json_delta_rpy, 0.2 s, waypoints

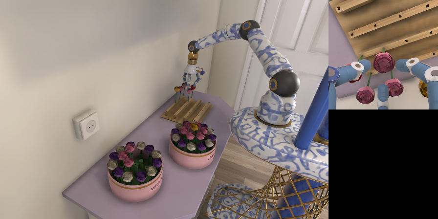R 577 -225 160, 1 0 -100, 74 67 1, 43, tips 0 -30 146, 26 15 146, -26 15 147. Base. Camera 90 951 725, 43 -74 -52, -86 -51 3

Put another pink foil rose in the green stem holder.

{"arm": {"position": {"x": -1.2, "y": 0.8, "z": -34.1}, "rotation": {"roll": -0.1, "pitch": 0.1, "yaw": 0.2}, "grip": 0.27, "thumb": {"thumb_x": 0.0, "thumb_y": 4.5, "thumb_z": 0.0}, "index": {"index_x": -3.0, "index_y": -1.5, "index_z": 0.0}, "middle": {"middle_x": 3.0, "middle_y": -1.5, "middle_z": 0.0}}, "base": {"forward": 0.0, "left": -1.0, "turn_left": 0.0}}
